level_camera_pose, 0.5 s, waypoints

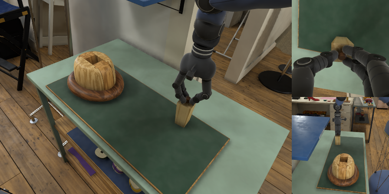R 184 483 542, 0 100 0, -84 0 55, 8, tips 0 -16 176, 15 14 177, -15 16 178. Camera 626, 4 67 74, 100 -6 0
R546621385500600500416500555008t500500500i500500500m500500500

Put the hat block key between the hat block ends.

R546610385500600500416500555000t500509497i500494498m500492497
